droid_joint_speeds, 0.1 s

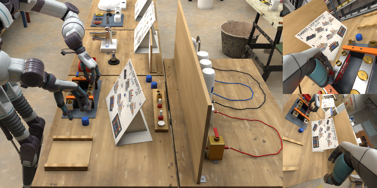R joints 65 110 -64 119 110 -33 -63, 488 -588 336, 37 -30 -88, 58 82 -4, 52, tips 21 22 153, 30 94 155, 6 94 155. L joints 59 49 -79 134 24 -70 54, 460 47 101, 2 2 -100, -85 52 0, 19, tips 22 -39 153, 30 -78 155, 5 -79 154. Torso joints 543. Base. Camera 732 -1712 1185, 2 83 -56, 100 -2 1

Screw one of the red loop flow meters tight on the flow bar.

[-0.01, 0.01, 0.00, 0.01, -0.01, 0.00, 0.01, 0.56, 0.000, 0.000, 0.000, 0.000, 0.000, 0.000, 0.000, 0.000, 0.000, 0.57, 0.18, -0.44, -0.28, 1.21, 1.02, -1.79, 0.97, 0.000, 0.000, 0.000, 0.000, 0.000, 0.000, 0.000, 0.000, 0.000, 0.002, 0.000, 0.000, 0.00]
